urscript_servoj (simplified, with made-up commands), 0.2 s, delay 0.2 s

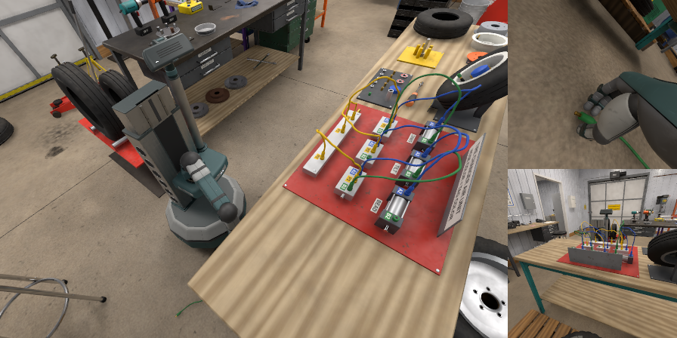R joints 20 100 89 -46 -3, 463 -132 14, -1 -3 -100, 95 -30 0, 24, tips 15 27 124, 24 66 125, 6 67 125. Torso joints 189. Base. Camera 833 -446 1570, -39 49 -78, 84 53 -8
servoj([0.3474, 1.7390, 1.5549, -0.7972, -0.0545])
rq_move(192)
set_thumb([0.015, 0.027, 0.124])
set_index([0.024, 0.066, 0.125])
set_middle([0.006, 0.067, 0.125])
set_torso([0.189])
set_base([0.000, 0.000, 0.0000])

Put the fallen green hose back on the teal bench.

servoj([0.3471, 1.7408, 1.5544, -0.7966, -0.0550])
rq_move(218)
set_thumb([0.015, 0.033, 0.124])
set_index([0.024, 0.061, 0.125])
set_middle([0.006, 0.060, 0.125])
set_base([0.000, 0.000, 0.0002])
